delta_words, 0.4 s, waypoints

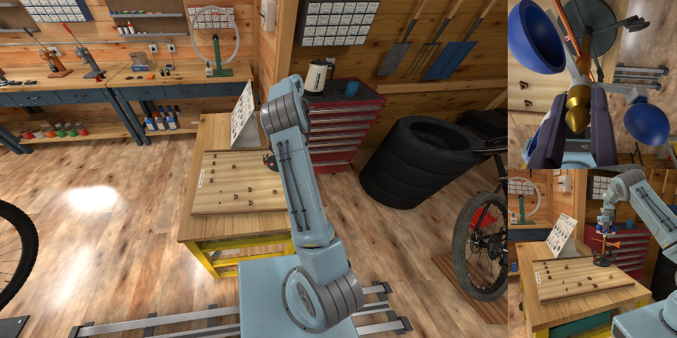R 147 469 678, 0 100 0, 92 0 39, 21. Base. Camera 710, 0 74 67, 100 0 0

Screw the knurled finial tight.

R near 2 cw 13 close 21 B500500500
